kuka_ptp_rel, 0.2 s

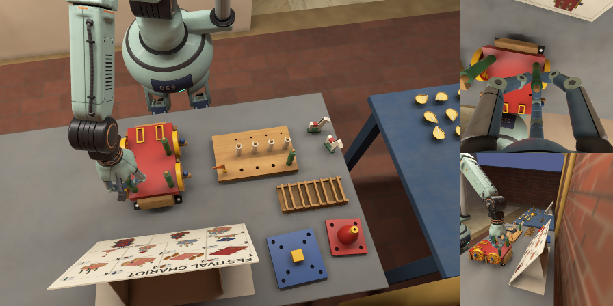R joints 15 25 99 2 48 94, 469 -130 140, -1 -1 -100, -34 -94 1, 16, tips 0 -16 145, 14 8 146, -14 8 146. Torso joints 261. Base. Camera 854 90 968, -45 7 -89, 16 99 -1

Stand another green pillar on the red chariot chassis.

PTP_REL {A1 0.00, A2 -0.03, A3 0.05, A4 0.00, A5 -0.03, A6 0.00}
GRIP(23.4)
SET_thumb({thumb_x 0.0, thumb_y -1.6, thumb_z 0.2})
SET_index({index_x 2.1, index_y 0.9, index_z 0.2})
SET_middle({middle_x -2.1, middle_y 0.8, middle_z 0.2})
